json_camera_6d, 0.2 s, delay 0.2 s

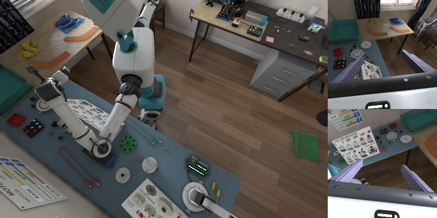R -453 -578 1009, -46 83 31, -58 -55 60, 128. L -550 -157 744, -49 -36 79, 70 -71 11, 128. Base. Camera 1100, 1 -42 -91
{"right": {"position": [-0.453, -0.578, 1.009], "rotation": [-0.671, -0.093, -0.736, -0.581, -0.550, 0.600], "gripper": 0.128}, "left": {"position": [-0.550, -0.157, 0.744], "rotation": [-0.521, -0.610, -0.598, 0.697, -0.708, 0.114], "gripper": 0.128}, "base": [0.000, 0.000, 0.000]}

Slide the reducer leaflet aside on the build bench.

{"right": {"position": [-0.452, -0.578, 1.009], "rotation": [-0.670, -0.094, -0.736, -0.581, -0.551, 0.599], "gripper": 0.128}, "left": {"position": [-0.550, -0.156, 0.743], "rotation": [-0.521, -0.610, -0.597, 0.697, -0.708, 0.114], "gripper": 0.128}, "base": [0.000, 0.000, 0.223]}
